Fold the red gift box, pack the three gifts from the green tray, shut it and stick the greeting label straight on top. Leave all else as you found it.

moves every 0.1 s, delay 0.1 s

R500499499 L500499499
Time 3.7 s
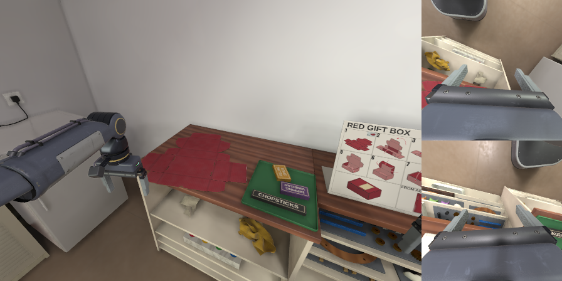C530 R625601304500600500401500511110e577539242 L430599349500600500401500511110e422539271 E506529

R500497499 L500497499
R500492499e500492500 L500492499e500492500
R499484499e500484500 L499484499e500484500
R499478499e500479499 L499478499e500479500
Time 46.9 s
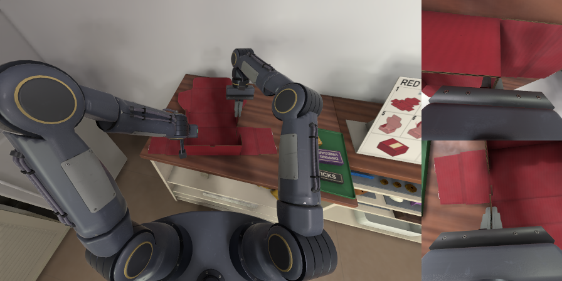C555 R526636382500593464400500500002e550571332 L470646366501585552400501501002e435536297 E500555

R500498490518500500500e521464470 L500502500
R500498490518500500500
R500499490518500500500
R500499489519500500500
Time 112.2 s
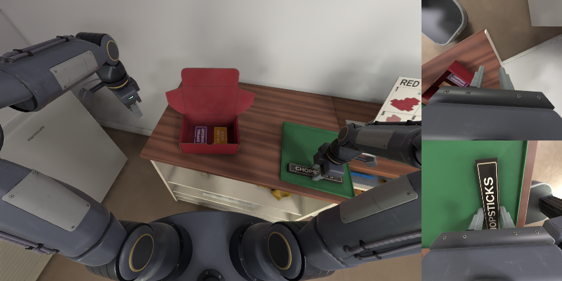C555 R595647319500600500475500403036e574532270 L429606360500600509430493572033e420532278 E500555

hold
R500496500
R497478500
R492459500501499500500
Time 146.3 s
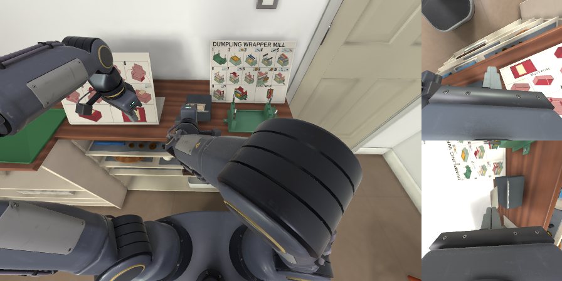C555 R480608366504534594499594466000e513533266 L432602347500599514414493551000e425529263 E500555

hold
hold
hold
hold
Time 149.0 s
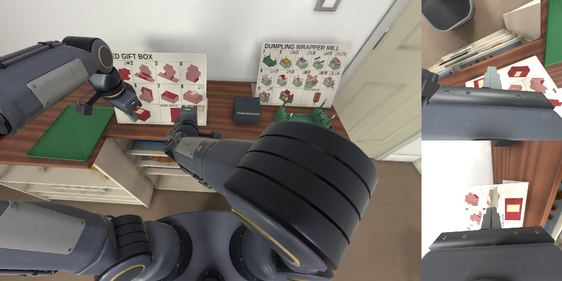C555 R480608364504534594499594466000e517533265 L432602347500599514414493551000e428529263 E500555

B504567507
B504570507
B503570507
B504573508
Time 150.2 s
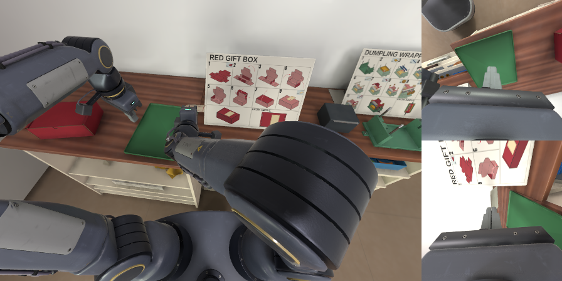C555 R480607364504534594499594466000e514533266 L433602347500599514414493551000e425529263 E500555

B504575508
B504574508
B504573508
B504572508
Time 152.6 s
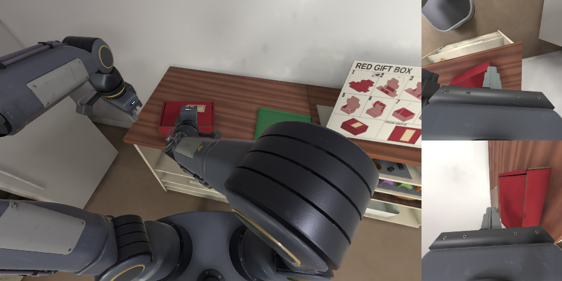C555 R481608364504534594499594466000e514533265 L433602347500599514414493551000e425529263 E500555

hold
hold
hold
R494503507500499500500 L504501517498500500500
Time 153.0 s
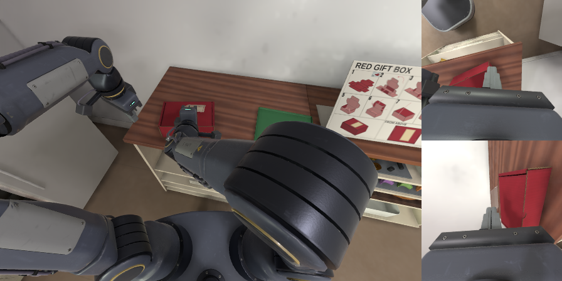C555 R480608364504534594499594466000e514533266 L432602347500599514414493551000e425529263 E500555

R488507514500498500500 L507504536497500500500
R486510520500498500500 L508508547496499501500
R485510518500498500500 L507508546496499500500
R485511515500498500500 L508507545495500500500
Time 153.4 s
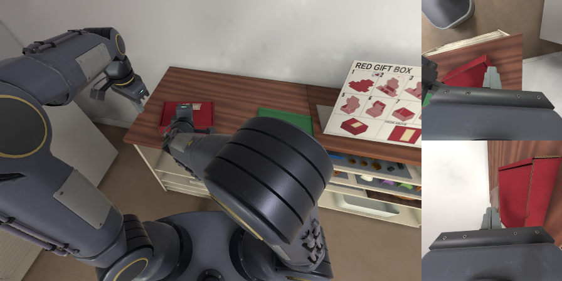C555 R474611371502535594500594465000e507537271 L435605365500600508414496551000e442530283 E500555

R488513512 L508507544496500500500
R493518506501499501500 L512508543496500500500
R498522499 L516508540497499500500
R501521494500499500500 L525510532498499500500
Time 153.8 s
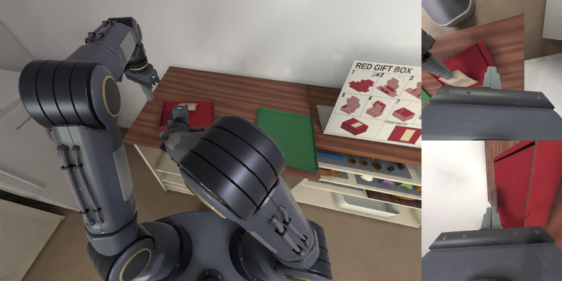C555 R471618375500534594500594466000e502541274 L439608381500600502414499551000e449538300 E500555

R501517492 L535512523499500500500
R501515492 L542514516
R501513493 L545514511e524514512
R500507496 L545516508
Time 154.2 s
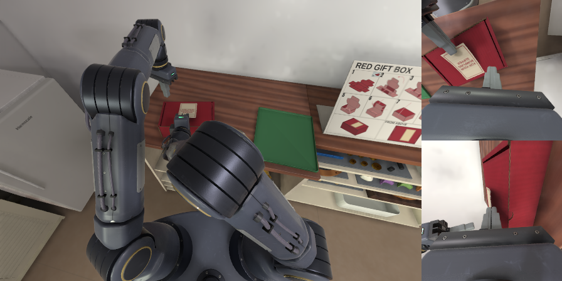C555 R471626372500534594500594466000e497545275 L456614391500600500414500550000e458548313 E500555

L541519507
L532525505
L522530503
L513528500
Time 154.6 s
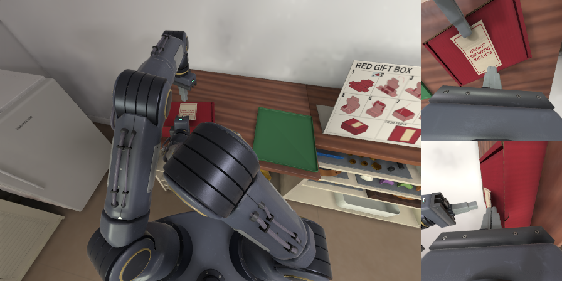C555 R471627372500534594500594466000e496545275 L468623394500600500414500551000e464552316 E500555

L506521499
L502510499
L501504499
R500498498
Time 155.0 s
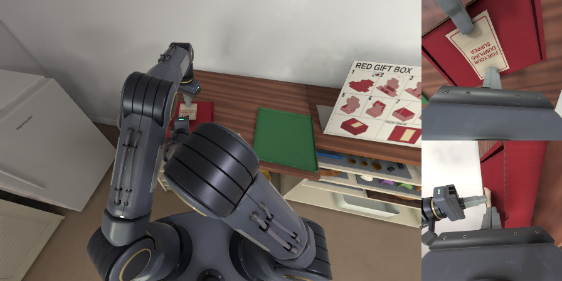C555 R471627372500534594500594466000e496545276 L471630394500600500414500550000e466554317 E500555

R500497498500500500512
hold
hold
hold
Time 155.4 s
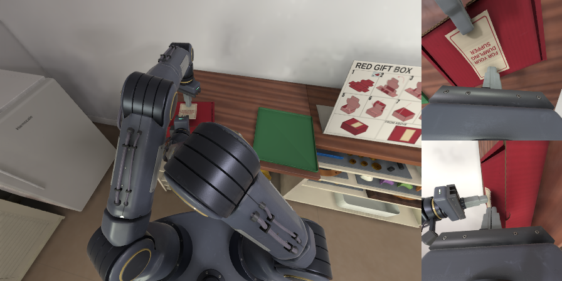C555 R471626372500534594500594466000e497545275 L471630394500600500414500550000e466554317 E500555

hold
hold
hold
R501499500
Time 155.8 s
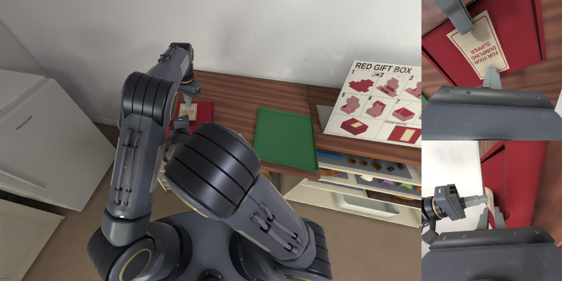C555 R471626372500534594500594466012e497545275 L471630394500600501414500550000e466554317 E500555

hold
hold
hold
R501497485
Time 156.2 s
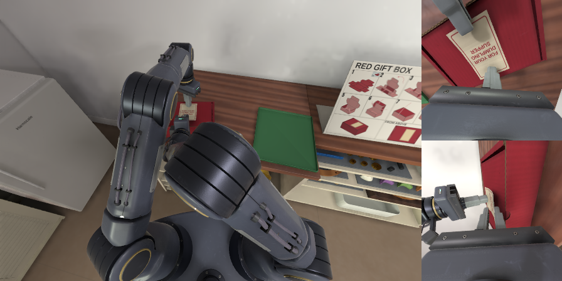C555 R471626372500534594500594466012e497545275 L471630394500600500414500550000e466554317 E500555

R501496472500500500488e503493480
R501501467
R501509472
R501520484
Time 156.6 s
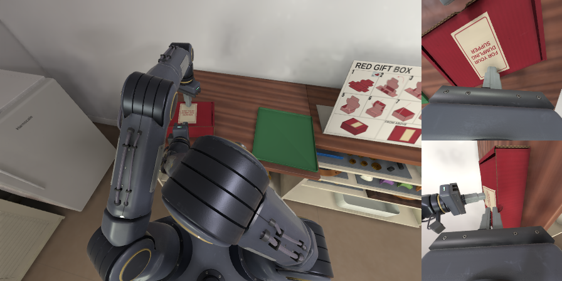C555 R471626361500534594500594466000e497543269 L471630394500600501414500550000e466554318 E500555

R501528496
R501525508
R500516513
R501508509
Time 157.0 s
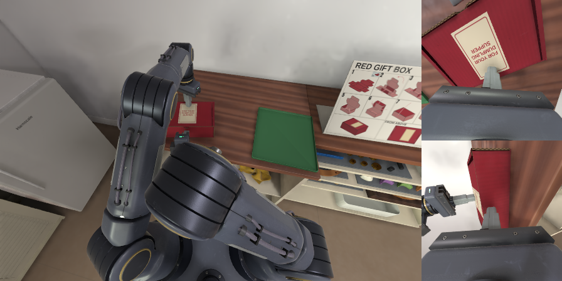C555 R471637362500534594500594466000e490549272 L471630394500600500414500550000e466555318 E500555

L501502497
L500502488
L500503476
L500503468
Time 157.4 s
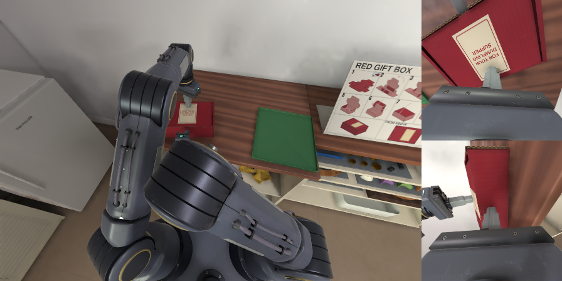C555 R471638362500534594500594466000e490550272 L471630390500600502414499550000e466551313 E500555

L500503467e503483479
L500503467
L500503468
L500503467
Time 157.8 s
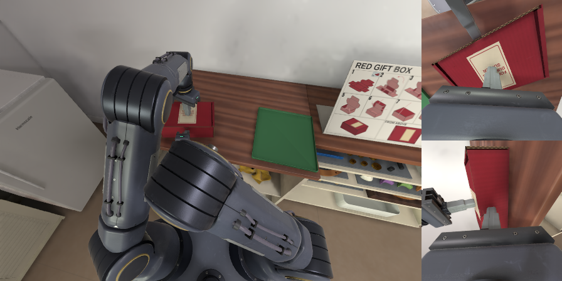C555 R471638362500534594500594466000e490550273 L471630378500600502414499551000e466543304 E500555

L499503469
L500503479
L500501491498499500540
L500493504498494500540
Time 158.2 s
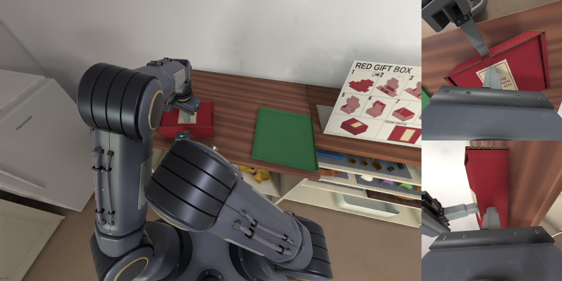C555 R471638362500534594500594466000e490550273 L471631371500600501414500550000e465540299 E500555

L500485514499489500540
L500486522500486500540
L500494524500484500540
L500498526500483500539
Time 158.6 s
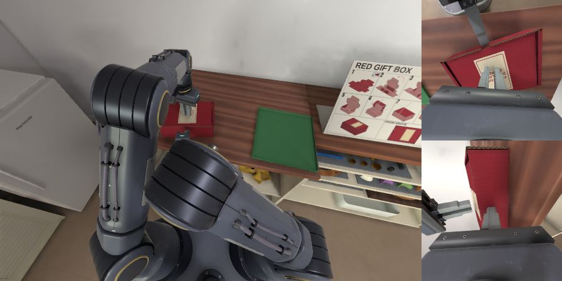C555 R471637363500534594500594466000e490550273 L471627378500600500407500536017e467542302 E500555

L501498526500483500500
L501499525500483500500
L500500525500483500500
L500508520500487500500e498518519
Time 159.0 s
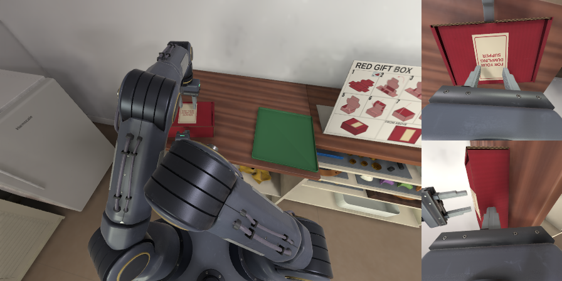C555 R471637363500534594500594466000e490550273 L471626389500600500401500511049e469550311 E500555

L500515513501492500500e497513514
L501512506
L501503500
L501503489500500500500
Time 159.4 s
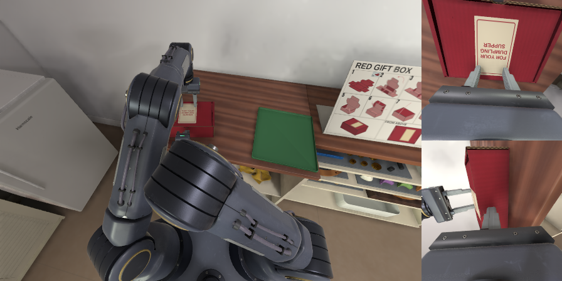C555 R471637363500534594500594466000e490550273 L471630394500600500400500500049e468555317 E500555

L501503477
L501503467
L500503466
L500503467
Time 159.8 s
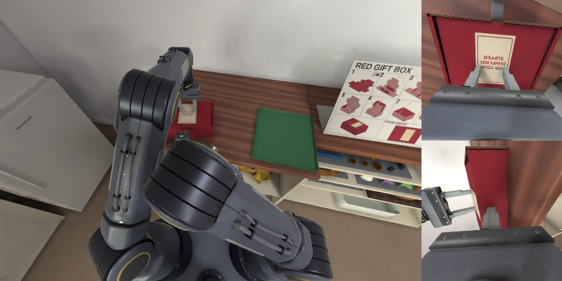C555 R471638362500534594500594466000e490550273 L471630384500600501400500501049e468548309 E500555

L500503467
L501503467
L501503468
R500499501 L500503478
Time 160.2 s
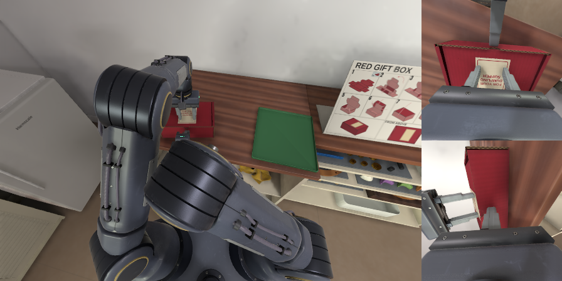C555 R471638362500535594500594465000e490550273 L471631373500600501400500500049e467541300 E500555

hold
hold
hold
R509491490499500500540 L494484496499502500506
R519483481497500500540e521479485 L487468495499505500500e490491489
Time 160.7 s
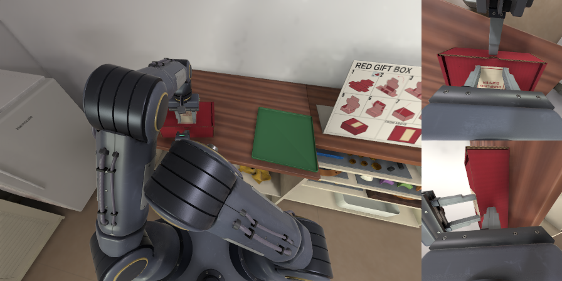C555 R471637362500534594500594466000e491548272 L471631370500600500400500501049e466539298 E500555

R527478483495500501540 L475465496500510500500
R532478492493500500540 L466474496500514500500
R535478498492500500540 L459480497500516500500
R535478498492500500500 L460482497500517500500
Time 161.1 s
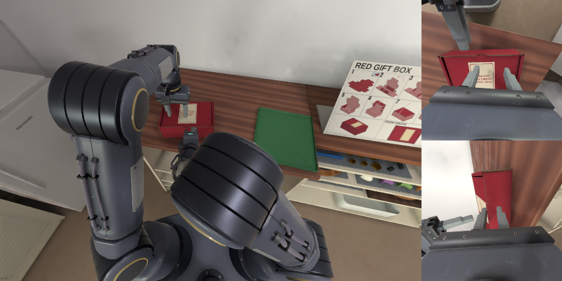C555 R483628357500542591500591458036e508536268 L459618369500600500401500516055e456535294 E500555

R535477498492501500500 L461482497500516500500
R536476498492501500500e551481490 L460481497500516501500
R535477498492500500500e553485489 L460481496500517501500
R533479497493500500500 L462483496500516500500
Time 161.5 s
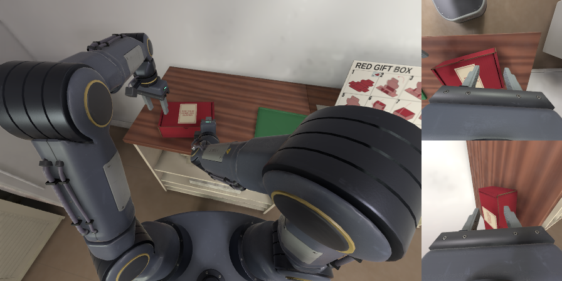C555 R498619357500553585500585447055e531528265 L442611368500600500408500540055e446533292 E500555

R520487498496500500500 L477490498500509500500
L491495499
hold
hold
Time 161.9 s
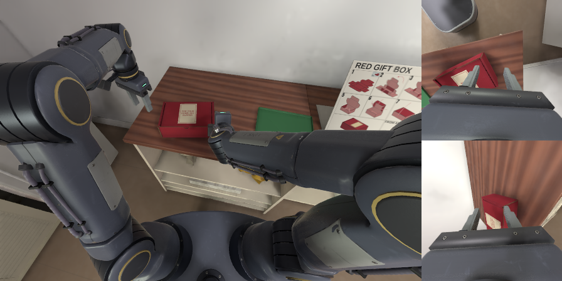C555 R505615356500557582500582443055e539526263 L433607368500600500414500550055e443533291 E500555

hold
hold
hold
hold
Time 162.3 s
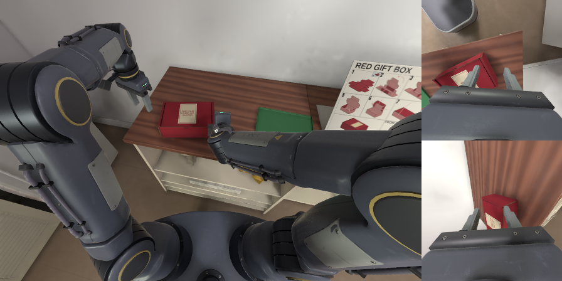C555 R505615356500557582500582443055e539526263 L433607368500600500413500550055e443533291 E500555

R500499499
hold
hold
hold
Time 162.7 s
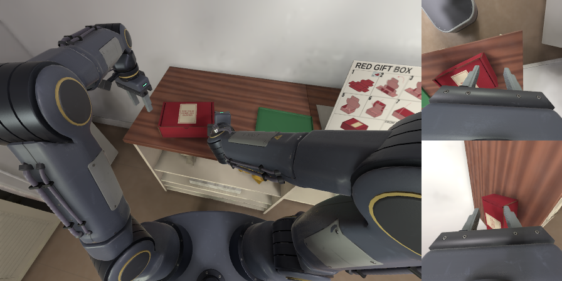C555 R505614356500557582500582443055e539526263 L433607368500600500413500550055e443533291 E500555

done
